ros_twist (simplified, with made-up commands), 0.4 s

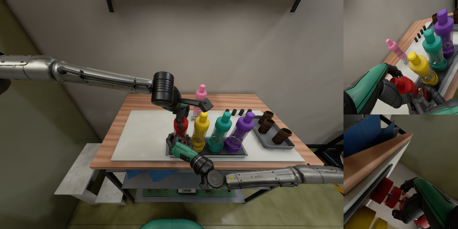R 440 -37 97, 99 -2 -11, 2 100 -1, 49, tips 15 15 124, 23 79 126, 6 78 126, -10 43 57, -22 41 51. L 444 -37 192, 0 0 -100, -91 42 0, 48, tips 28 -14 124, 23 -78 126, 5 -76 125, -10 -42 56, -22 -41 51. Base. Head 0 38. Camera 118 0 521, 74 0 -67, 0 -100 0

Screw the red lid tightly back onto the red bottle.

right_twist: {linear: {x: 0.000, y: 0.000, z: 0.000}, angular: {x: 0.00, y: 0.00, z: 0.00}}
right_gripper: {position: 0.034}
right_thumb: {thumb_x: 0.000, thumb_y: 0.000, thumb_z: 0.000}
right_index: {index_x: 0.000, index_y: 0.000, index_z: 0.000}
right_middle: {middle_x: 0.000, middle_y: 0.000, middle_z: 0.000}
right_ring: {ring_x: 0.000, ring_y: 0.000, ring_z: 0.000}
right_little: {little_x: 0.000, little_y: 0.000, little_z: 0.000}
left_twist: {linear: {x: 0.001, y: 0.001, z: 0.000}, angular: {x: 0.00, y: 0.00, z: -0.16}}
left_gripper: {position: 0.033}
left_thumb: {thumb_x: 0.000, thumb_y: 0.000, thumb_z: 0.000}
left_index: {index_x: 0.000, index_y: 0.000, index_z: 0.000}
left_middle: {middle_x: 0.000, middle_y: 0.000, middle_z: 0.000}
left_ring: {ring_x: 0.000, ring_y: -0.004, ring_z: -0.001}
left_little: {little_x: 0.000, little_y: 0.000, little_z: 0.000}
cmd_vel: {linear: {x: 0.000, y: 0.000}, angular: {z: 0.000}}
head: {pan: 0.00, tilt: 0.00}
